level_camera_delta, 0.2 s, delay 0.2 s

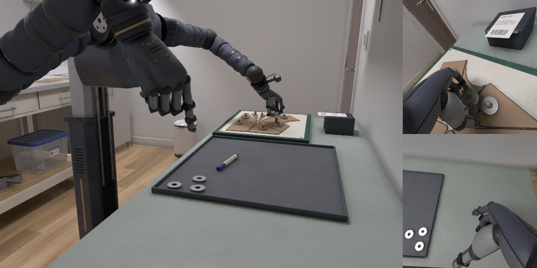R -59 108 580, -8 84 54, 74 41 -53, 72, tips 15 -12 123, 15 106 124, 6 44 75, -10 40 66, -21 39 60. L 333 307 1458, 11 99 -13, -74 0 -67, 20, tips 17 -22 106, 17 -71 108, 7 -44 65, -10 -42 58, -22 -41 52. Base. Camera 363, 0 26 97, 100 0 0

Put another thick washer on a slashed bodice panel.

R500500500t500500500i500500500m500500500r500500500l500500500 L503506555500490500486t500497499i500505499m500500501r500500500l500500500 B500500500
